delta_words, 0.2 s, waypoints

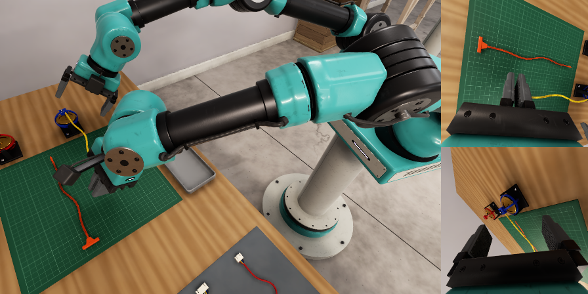R -324 405 496, -59 77 -25, 76 63 13, 94. L -216 439 265, -52 83 -20, -63 -22 75, 6. Camera 1351, 5 75 66, 100 -6 0

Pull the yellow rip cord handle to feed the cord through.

L right 2 away 2 close 6
